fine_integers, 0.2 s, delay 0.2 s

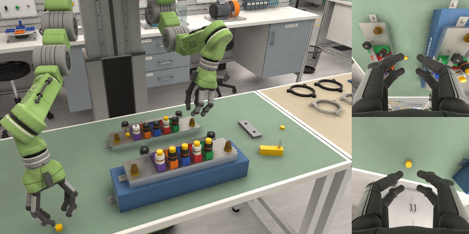R 667 -319 69, 23 9 -97, -33 94 1, 28, tips 18 -22 146, 18 22 147, -18 22 146, -18 -22 147. L 467 157 169, 0 -24 -97, 100 -2 1, 26, tips 18 21 146, 18 -21 147, -18 -20 146, -18 21 147. Base. Camera 1269 -233 680, -79 31 -52, 37 93 0
66698,-31932,6866,-4887,28582,729,2843,1817,-2242,14646,1842,2202,14654,-1842,2193,14626,-1842,-2195,14653,46731,15677,16915,21090,20756,-2487,2573,1807,2063,14638,1842,-2111,14679,-1842,-2032,14614,-1842,2054,14654,0,0,0

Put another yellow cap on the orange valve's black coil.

66991,-32163,5823,-4839,28483,587,2852,1816,-2294,14665,1842,2128,14663,-1842,2203,14621,-1842,-2196,14630,46655,15687,16946,21088,20750,-2506,2602,1807,2141,14633,1842,-2090,14678,-1842,-1997,14616,-1842,2074,14699,-2,17,-1
